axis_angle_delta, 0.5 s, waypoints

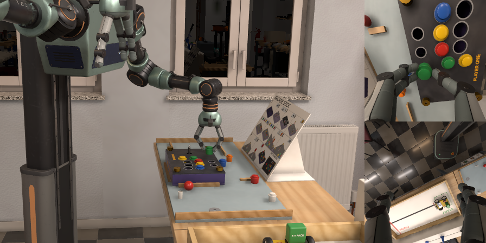R 330 -399 534, 0 0 -100, 0 100 0, 126, tips 0 -75 146, 12 74 147, -12 74 147. L 343 406 109, 1 1 -100, -97 -24 -1, 26, tips 0 22 145, 12 -21 146, -12 -21 146. Base. Camera 802 -1376 649, -30 93 -23, 95 31 2

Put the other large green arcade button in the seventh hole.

right position: 0.0 0.0 0.0
left position: -4.8 -9.8 -0.3; rotation: -0.02 0.04 1.00 10.6; gripper: 1.1; thumb: 0.0 -1.0 -0.3; index: 0.0 0.7 -0.2; middle: 0.0 0.9 -0.3
base: 0.0 0.0 0.0
